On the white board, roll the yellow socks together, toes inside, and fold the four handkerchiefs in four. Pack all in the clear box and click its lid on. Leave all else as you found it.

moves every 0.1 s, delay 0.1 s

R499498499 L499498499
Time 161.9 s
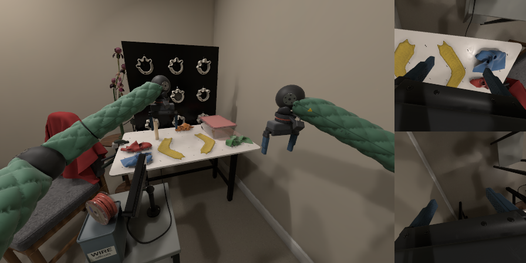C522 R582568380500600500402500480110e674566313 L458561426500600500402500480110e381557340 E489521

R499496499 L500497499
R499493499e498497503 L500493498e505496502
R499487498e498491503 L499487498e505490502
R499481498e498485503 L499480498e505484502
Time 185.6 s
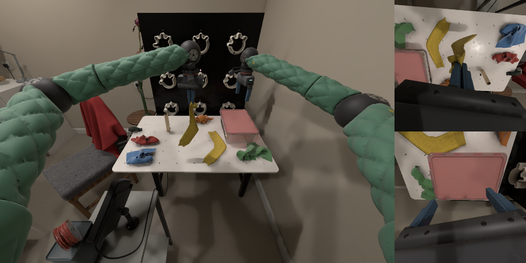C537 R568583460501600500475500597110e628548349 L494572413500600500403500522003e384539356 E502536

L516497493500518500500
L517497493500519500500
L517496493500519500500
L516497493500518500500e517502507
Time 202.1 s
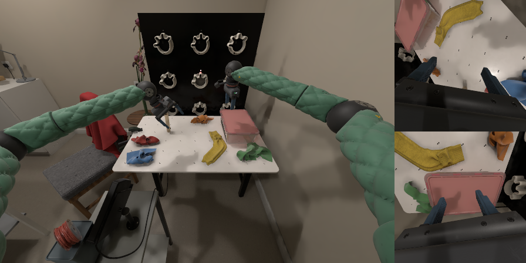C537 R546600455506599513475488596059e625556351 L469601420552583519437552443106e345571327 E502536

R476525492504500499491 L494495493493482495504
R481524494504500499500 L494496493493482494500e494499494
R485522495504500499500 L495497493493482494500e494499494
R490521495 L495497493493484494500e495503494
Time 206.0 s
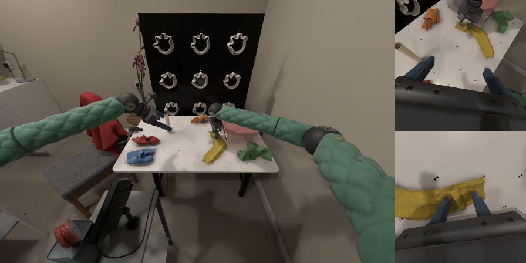C537 R531650453508598519474483595050e616580352 L461599412559571539546510412110e331573310 E502536

R498499511
R497498510
R498498509
R499498506
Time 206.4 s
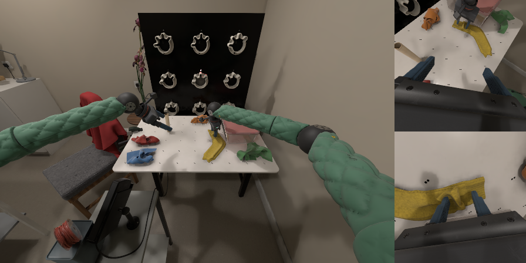C537 R530650457508598519474483595050e612580354 L461599412559571539546510412110e331573310 E502536

R500499504
R500499502
hold
hold
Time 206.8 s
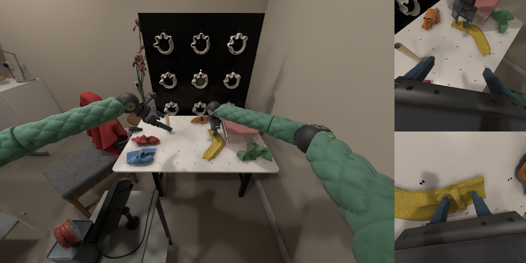C537 R530650458508598519474483595050e611580354 L461599412559571539546510412110e331573310 E502536

hold
R500495501
R500493503
R499494506
R499497507
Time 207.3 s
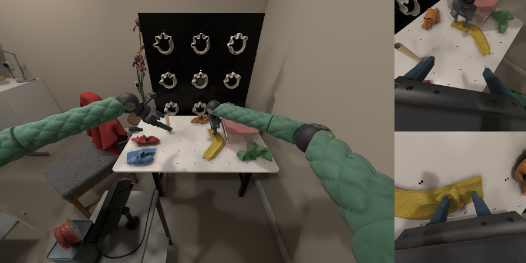C537 R530649460508598519474483595050e610579355 L461599412559571539546510412110e331573310 E502536

R498498510
R498498512
R498498512
R498498511
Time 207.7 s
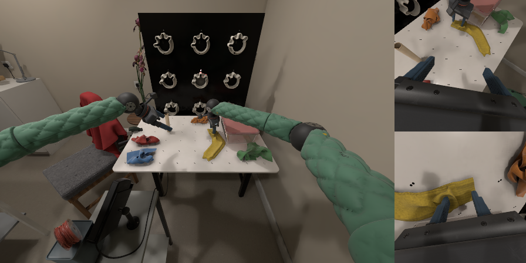C537 R528649465507598519474483595050e605579356 L461599411559571539546510412110e331573310 E502536

R499498508
R499498505
R500498502
hold
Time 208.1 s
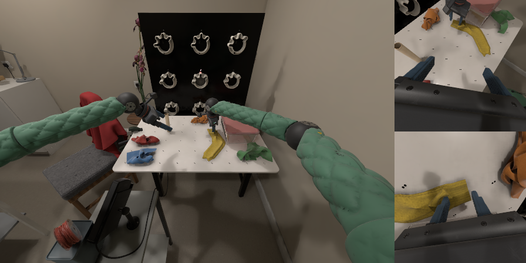C537 R528649468507598519474483595050e602579357 L461599411559571539546510412110e332573310 E502536

R501499499
hold
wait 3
R500489499500500500503
R500481500500500500505
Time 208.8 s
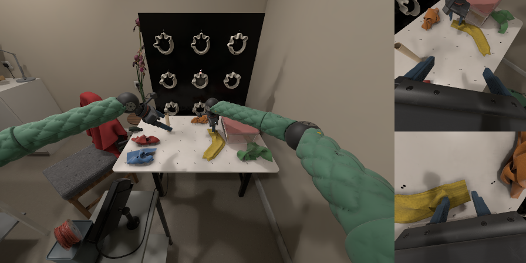C537 R528649468508598519474483595050e602578357 L461599411559571539546510412110e331573310 E502536

R500475501
R501477499500500500511
R502485495495499501500
R504494490490497501510
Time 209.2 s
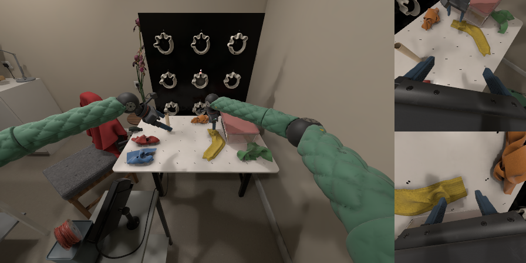C537 R528640468508598519474484595066e603574358 L461599411559571539546510412110e332573310 E502536

R504499485487496500500 L501499499
R506499483487496500511
R506499484487497500500
R506500486487497500500
